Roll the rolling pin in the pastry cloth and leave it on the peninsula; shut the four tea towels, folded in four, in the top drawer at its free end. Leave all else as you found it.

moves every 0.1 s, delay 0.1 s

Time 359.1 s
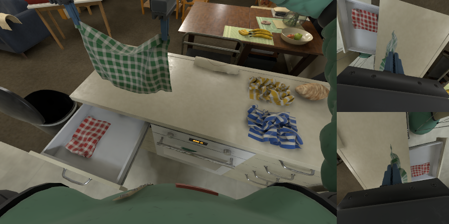C555 R495566380499600501470500404003e618532357 L401566411500600500530500595003e329533309 E500555

R507500497500501499500 L495500500
R507501497 L495500500
R507501497 L495500501
R507500497 L496500501
R507500498 L496500501
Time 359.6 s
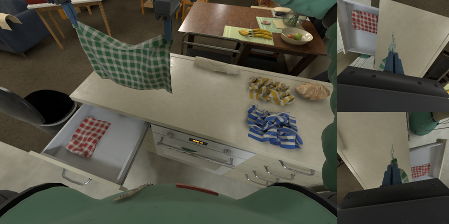C555 R498566380500600501470501405003e620532356 L398566412500600500530500595003e328533309 E500555

R507500498 L496500500
R507500497 L495500500
R507500497499500500500 L495500501
R507500497 L496500501
R507501497 L496500501
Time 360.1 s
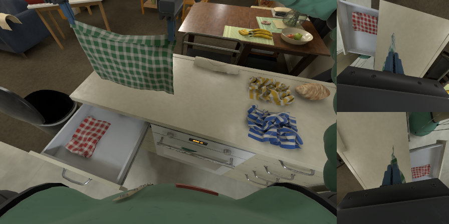C555 R501566379500600500470500405003e623533355 L395566413500600500530500595003e328533308 E500555

R507501497 L496500501
R507500497 L496500501
R500500499 L502500498
hold
hold
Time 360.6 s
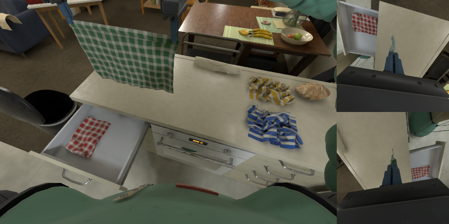C555 R503566379500600500470500405003e625533354 L393566413500600500530500595003e327534308 E500555

hold
R502500498
hold
hold
hold
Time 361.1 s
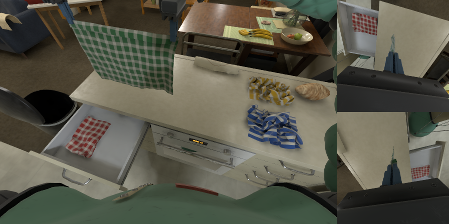C555 R503566379500600500470500405003e624533354 L393566413500600500530500595003e327534308 E500555

R498506489 L498505489
R494511479 L494511479
R492514474 L492514473501499500500
R492513474 L492513474
R493515474500500501500 L494514474
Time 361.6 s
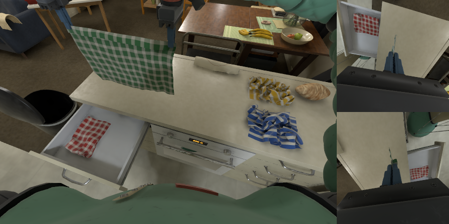C555 R500571371501600500470500405003e623535355 L391571405500600501530499595003e322537299 E500555

R494515477 L495514477
R496514483 L496513482
R498512489500500500500 L498511489
R499511493 L499511493
R500511494 L499511494e499500498
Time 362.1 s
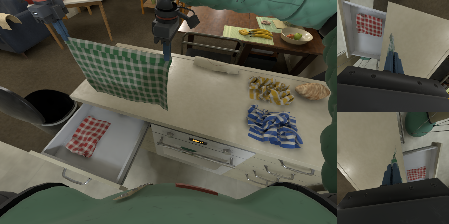C555 R497577363500600500470500405003e622538356 L388577397500600501530499596003e318540293 E500555

R499511493 L499510493
R499511493 L500509493
R501511497 L501511497
R503511502 L502512502
R504513505 L503512505
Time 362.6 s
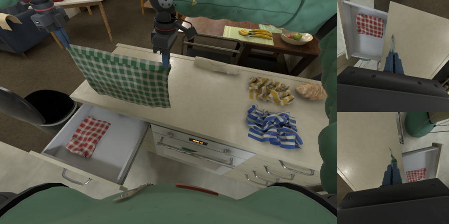C555 R497583360500600500470500405003e621541357 L388583395500600501530499596003e317541291 E500555

R503513505 L503512505
R503512504 L503512505
R503512504 L503511505
R505513509 L505513509
R507515514e504505498 L507515513
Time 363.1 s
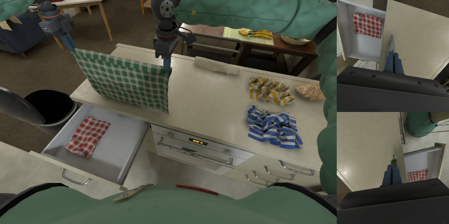C555 R497589363500600500470500405003e623545356 L388589398500600500530500596003e318543293 E500555

R507516517e503506498 L507516516e510504519
R507517517 L506515517e510502518
R507516516 L507514517e511501519
R507517515 L507516515
R507515515 L507516515
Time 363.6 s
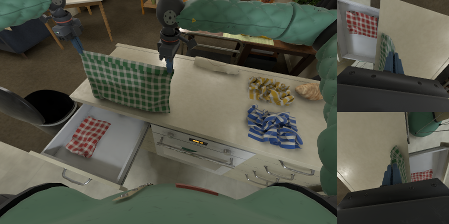C555 R500597372500600500470500405003e625549355 L391597407500600500530500596003e322544301 E500555

R506514515 L506514515
R505510510 L504509510
hold
L501500498
hold
